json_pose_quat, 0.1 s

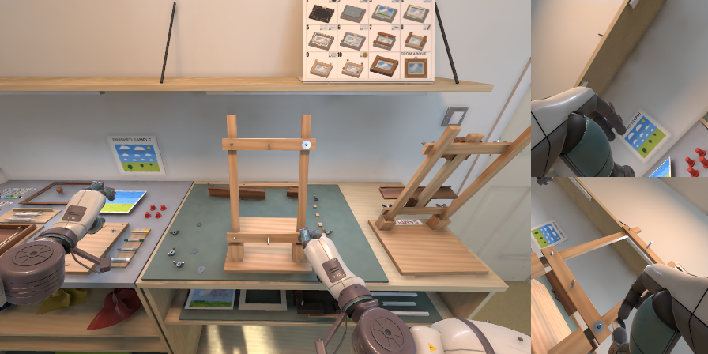R 625 -127 993, 86 -3 -51, 47 44 77, 7, tips 24 37 133, 27 73 136, 9 55 81. L 706 474 1051, 72 37 -59, -65 8 -75, 50, tips 21 -23 153, 34 -93 155, 9 -93 154. Base. Head 0 30. Camera 217 0 1442, 87 0 -50, 0 -100 0
{"right": {"position": [0.625, -0.127, 0.993], "rotation": [0.427, 0.468, 0.732, 0.250], "gripper": 0.007, "thumb": [0.024, 0.037, 0.133], "index": [0.027, 0.073, 0.136], "middle": [0.009, 0.055, 0.081]}, "left": {"position": [0.706, 0.474, 1.051], "rotation": [0.426, -0.661, 0.597, -0.160], "gripper": 0.050, "thumb": [0.021, -0.023, 0.153], "index": [0.034, -0.093, 0.155], "middle": [0.009, -0.093, 0.154]}, "base": [0.000, 0.000, 0.000], "head": [0.001, 0.525]}

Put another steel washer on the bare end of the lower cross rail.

{"right": {"position": [0.608, -0.077, 0.996], "rotation": [0.468, 0.411, 0.742, 0.248], "gripper": 0.000, "thumb": [0.025, 0.042, 0.131], "index": [0.028, 0.068, 0.134]}, "left": {"position": [0.707, 0.474, 1.051], "middle": [0.009, -0.094, 0.154]}}
